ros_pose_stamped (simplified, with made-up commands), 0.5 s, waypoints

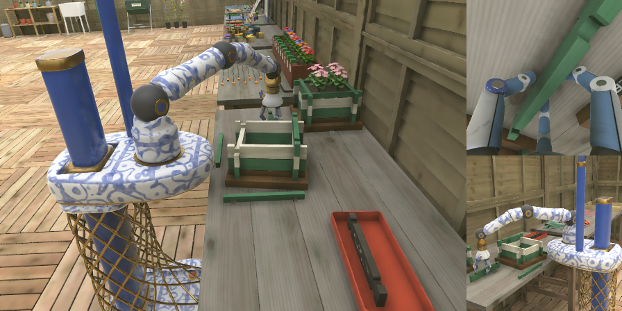R 473 480 31, 0 0 -100, 100 0 0, 49, tips 0 -23 148, 32 18 147, -32 18 147. Base. Camera 321 -915 661, -2 87 -49, 100 0 -5
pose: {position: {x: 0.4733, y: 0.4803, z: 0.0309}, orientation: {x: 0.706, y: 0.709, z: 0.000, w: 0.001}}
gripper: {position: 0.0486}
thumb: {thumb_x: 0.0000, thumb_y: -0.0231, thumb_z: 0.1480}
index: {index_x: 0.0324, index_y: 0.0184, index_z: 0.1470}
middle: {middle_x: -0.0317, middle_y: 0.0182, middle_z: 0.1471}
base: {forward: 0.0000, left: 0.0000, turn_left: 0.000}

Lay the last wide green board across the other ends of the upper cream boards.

pose: {position: {x: 0.4733, y: 0.4802, z: 0.0310}, orientation: {x: 0.706, y: 0.709, z: 0.000, w: 0.001}}
gripper: {position: 0.0170}
thumb: {thumb_x: 0.0000, thumb_y: -0.0087, thumb_z: 0.1462}
index: {index_x: 0.0227, index_y: 0.0134, index_z: 0.1460}
middle: {middle_x: -0.0224, middle_y: 0.0130, middle_z: 0.1462}
base: {forward: -0.0001, left: 0.0000, turn_left: 0.000}
